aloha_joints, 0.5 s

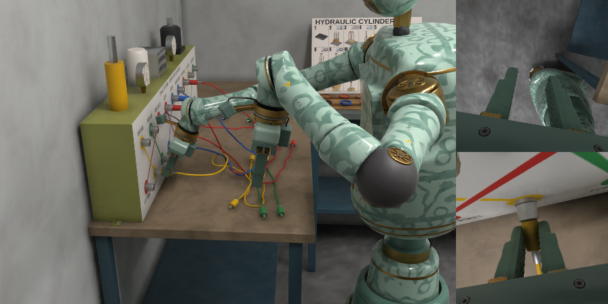R joints 70 16 -66 61 66 -81 65, 676 -140 900, 46 1 -89, 0 -100 -1, 17. L joints 77 76 -48 131 141 -131 102, 372 333 1113, 18 0 -98, 1 -100 0, 33. Torso joints 348. Base. Camera 297 1329 1586, 12 -91 -39, -99 -12 -3
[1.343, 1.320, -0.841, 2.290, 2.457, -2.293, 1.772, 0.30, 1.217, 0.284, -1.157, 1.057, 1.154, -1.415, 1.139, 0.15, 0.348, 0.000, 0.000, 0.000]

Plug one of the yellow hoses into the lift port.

[1.343, 1.320, -0.841, 2.290, 2.457, -2.292, 1.772, 0.30, 1.214, 0.288, -1.158, 1.065, 1.145, -1.407, 1.144, 0.30, 0.348, 0.000, 0.000, 0.000]
